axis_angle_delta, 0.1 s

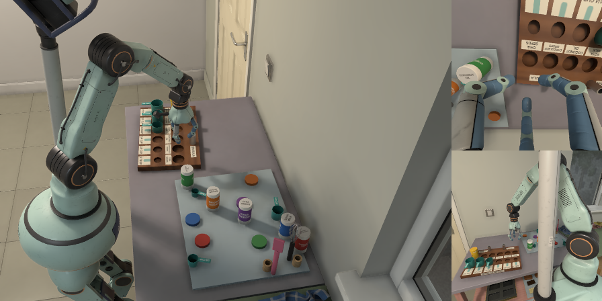R 361 262 159, 0 1 -100, 49 87 1, 44, tips 0 -31 147, 26 15 146, -26 15 147. Base. Camera 223 -1117 1344, 17 72 -67, 98 -19 4

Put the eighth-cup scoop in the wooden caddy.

position: -0.2 -5.6 -0.2; rotation: -0.07 -0.06 1.00 5.5; gripper: 4.6; thumb: 0.0 0.0 0.0; index: 0.0 0.0 0.0; middle: -0.1 0.0 0.0
base: 0.0 0.0 0.0
